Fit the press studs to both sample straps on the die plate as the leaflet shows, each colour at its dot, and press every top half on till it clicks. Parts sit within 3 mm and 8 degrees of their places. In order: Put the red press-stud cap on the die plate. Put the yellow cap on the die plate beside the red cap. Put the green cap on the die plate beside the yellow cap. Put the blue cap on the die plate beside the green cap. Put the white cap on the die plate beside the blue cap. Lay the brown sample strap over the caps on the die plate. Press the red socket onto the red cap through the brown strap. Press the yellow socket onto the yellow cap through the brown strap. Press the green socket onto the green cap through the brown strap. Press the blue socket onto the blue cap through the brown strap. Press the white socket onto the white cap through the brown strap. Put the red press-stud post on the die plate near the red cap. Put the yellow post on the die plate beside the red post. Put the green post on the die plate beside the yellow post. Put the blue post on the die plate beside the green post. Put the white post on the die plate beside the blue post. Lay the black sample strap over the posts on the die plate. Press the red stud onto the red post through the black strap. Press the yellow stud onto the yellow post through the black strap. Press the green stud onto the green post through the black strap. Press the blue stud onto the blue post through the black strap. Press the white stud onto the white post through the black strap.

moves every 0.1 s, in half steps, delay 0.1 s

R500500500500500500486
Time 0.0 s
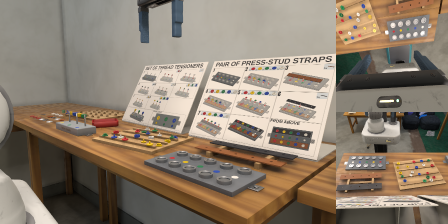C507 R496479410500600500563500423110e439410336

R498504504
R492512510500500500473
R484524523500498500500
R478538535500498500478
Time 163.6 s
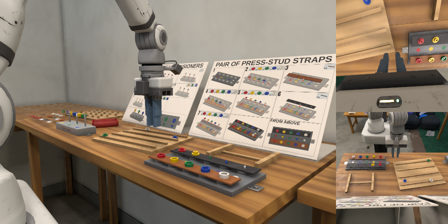C507 R488534433500600499567499426017e454418366

R422502570
R422504570
R422506570
R420508571
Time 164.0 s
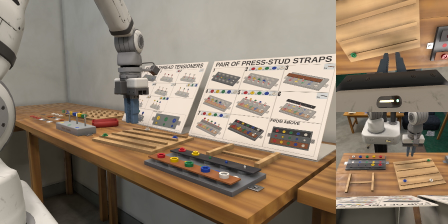C507 R471534448500600499568499426017e449421374

R422510570
R422512567
R432514560
R444516549
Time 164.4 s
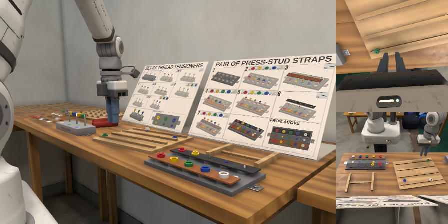C507 R454537462500600499568499426017e443426384

R462516534
R475514520
R488508511
hold
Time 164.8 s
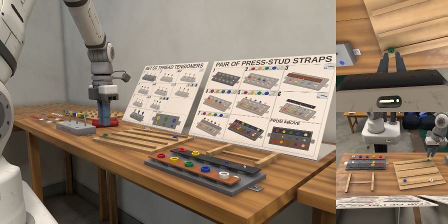C507 R447540469500600499568499426017e440430390

hold
hold
hold
R502512499
R502524499
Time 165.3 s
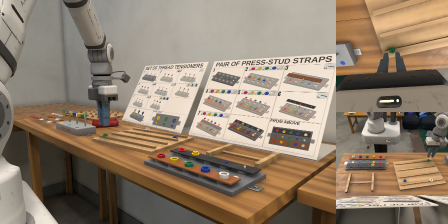C507 R447540469500600499568500426017e439431391

R500530500
R500528500
R500522500
R500514500
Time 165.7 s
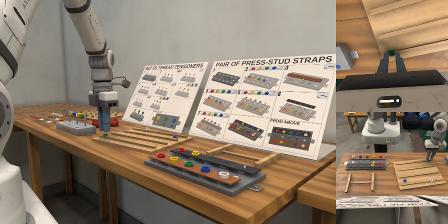C507 R447545469500600499568500426017e440432393

R500508500
R500504500
R500502500
R500500500500500500483
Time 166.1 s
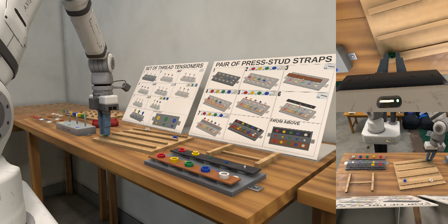C507 R447548469500600499568500426017e440433394

hold
hold
hold
hold
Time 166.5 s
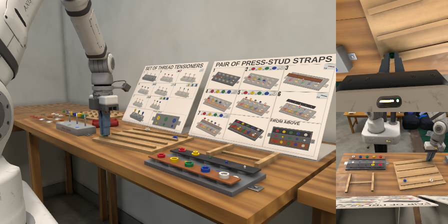C507 R447548469500600499568500426011e440433394

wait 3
R500490500
R500478497
R511464488
R527456476
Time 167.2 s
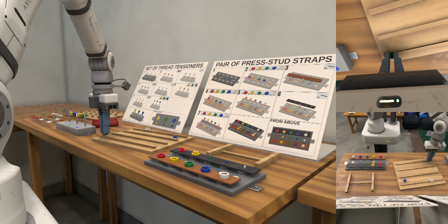C507 R447546469500600499568500426010e440432393

R549456456
R567464439
R574474431
R575482430
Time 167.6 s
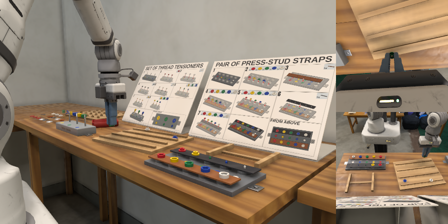C507 R456537460500600500568500426010e443426384

R577486429
R580490429
R578494430
R577496429
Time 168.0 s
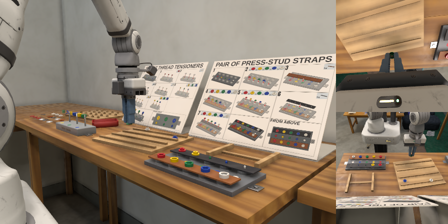C507 R473534445499600500568500426010e449421373

R577498429
R577500429
R578502430
R578502430
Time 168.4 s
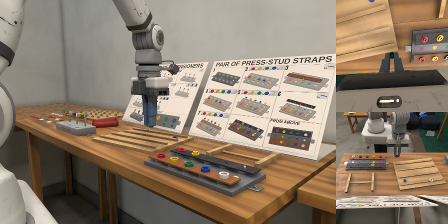C507 R489534431499600500568500426010e454418365

R578504430
R577506429
R577508429
R575508430
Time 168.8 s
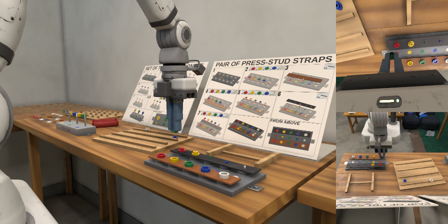C507 R506534416499600500568501426010e459417360

R568510440
R558512450
R539514465
R524512478
